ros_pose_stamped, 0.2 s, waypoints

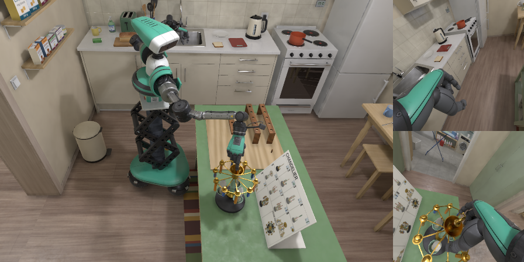R 262 -842 322, 14 -10 -99, -64 -77 -1, 58, tips 15 -3 124, 15 96 125, 6 43 74, -10 40 66, -22 39 60. L 327 404 380, 13 -23 -97, -87 -50 0, 16, tips 15 -25 124, 15 -69 126, 6 -43 74, -10 -40 66, -22 -39 59. Base. Camera -218 -1558 1278, 24 69 -68, 95 -29 4
right_pose: {position: {x: 0.2615, y: -0.8415, z: 0.3216}, orientation: {x: 0.937, y: -0.340, z: 0.082, w: 0.024}}
right_gripper: {position: 0.0578}
right_thumb: {thumb_x: 0.0155, thumb_y: -0.0030, thumb_z: 0.1244}
right_index: {index_x: 0.0152, index_y: 0.0961, index_z: 0.1250}
right_middle: {middle_x: 0.0059, middle_y: 0.0435, middle_z: 0.0743}
right_ring: {ring_x: -0.0101, ring_y: 0.0400, ring_z: 0.0660}
right_little: {little_x: -0.0216, little_y: 0.0386, little_z: 0.0597}
left_pose: {position: {x: 0.3269, y: 0.4045, z: 0.3798}, orientation: {x: 0.859, y: -0.495, z: 0.114, w: 0.065}}
left_gripper: {position: 0.0159}
left_thumb: {thumb_x: 0.0155, thumb_y: -0.0251, thumb_z: 0.1242}
left_index: {index_x: 0.0154, index_y: -0.0690, index_z: 0.1257}
left_middle: {middle_x: 0.0058, middle_y: -0.0431, middle_z: 0.0744}
left_ring: {ring_x: -0.0100, ring_y: -0.0401, ring_z: 0.0661}
left_little: {little_x: -0.0216, little_y: -0.0394, little_z: 0.0593}
base: {forward: 0.0000, left: 0.0000, turn_left: 0.000}

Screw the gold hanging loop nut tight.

right_pose: {position: {x: 0.2700, y: -0.8388, z: 0.3273}, orientation: {x: 0.938, y: -0.335, z: 0.080, w: 0.027}}
right_gripper: {position: 0.0575}
right_thumb: {thumb_x: 0.0155, thumb_y: -0.0029, thumb_z: 0.1244}
right_index: {index_x: 0.0153, index_y: 0.0954, index_z: 0.1249}
right_middle: {middle_x: 0.0057, middle_y: 0.0434, middle_z: 0.0736}
right_ring: {ring_x: -0.0101, ring_y: 0.0405, ring_z: 0.0655}
right_little: {little_x: -0.0214, little_y: 0.0386, little_z: 0.0597}
left_pose: {position: {x: 0.3271, y: 0.4046, z: 0.3797}, orientation: {x: 0.859, y: -0.495, z: 0.114, w: 0.066}}
left_gripper: {position: 0.0162}
left_thumb: {thumb_x: 0.0152, thumb_y: -0.0245, thumb_z: 0.1242}
left_index: {index_x: 0.0147, index_y: -0.0689, index_z: 0.1252}
left_middle: {middle_x: 0.0057, middle_y: -0.0432, middle_z: 0.0746}
left_ring: {ring_x: -0.0101, ring_y: -0.0400, ring_z: 0.0661}
left_little: {little_x: -0.0215, little_y: -0.0395, little_z: 0.0594}
